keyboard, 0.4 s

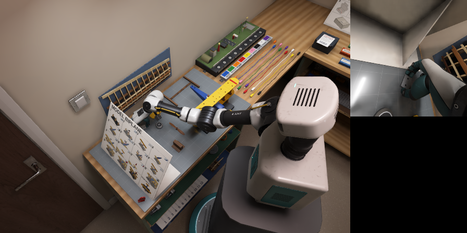R -235 1194 752, 0 100 0, -94 0 -34, 40, tips 15 20 125, 24 76 126, 6 73 125, -10 40 66, -21 39 60. Base. Camera 2071, -3 82 57, 100 4 0

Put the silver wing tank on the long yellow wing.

> x18 thumb 1 7 -2 index 0 0 -1 middle 0 -2 -1 ring 0 0 -3 little 0 0 -3
